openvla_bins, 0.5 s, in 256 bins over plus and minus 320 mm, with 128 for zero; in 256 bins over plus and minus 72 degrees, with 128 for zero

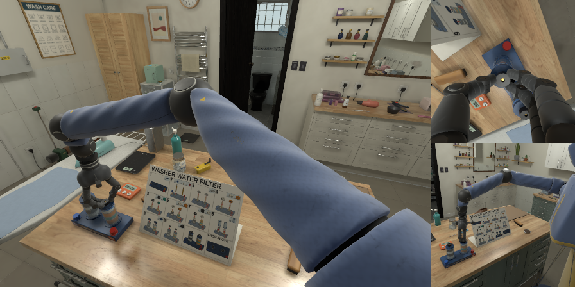R -462 236 816, -1 86 51, -81 29 -50, 17, tips 0 -24 176, 15 16 177, -15 15 178. Base. Camera 780, 0 -86 -51

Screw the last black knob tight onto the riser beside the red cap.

128 128 128 128 128 128 44 128 116 132 128 137 131 128 138 132 128 128 128
